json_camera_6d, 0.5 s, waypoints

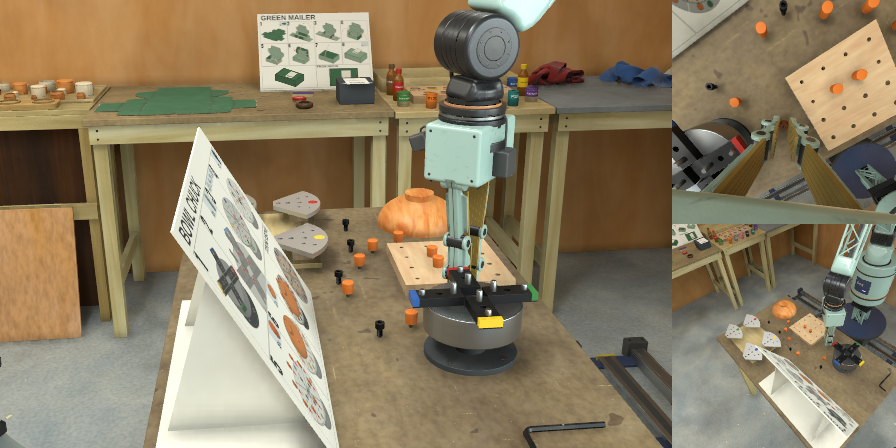R 184 84 1146, 0 94 34, 56 -28 78, 16. Base. Camera 507, -1 -94 -34
{"arm": {"position": [0.184, 0.084, 1.146], "rotation": [-0.831, -0.184, 0.526, 0.557, -0.282, 0.781], "gripper": 0.016}, "base": [0.000, 0.000, 0.000]}

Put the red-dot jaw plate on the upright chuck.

{"arm": {"position": [0.250, 0.088, 1.153], "rotation": [-0.831, -0.182, 0.526, 0.557, -0.286, 0.780], "gripper": 0.000}, "base": [0.000, 0.000, 0.000]}
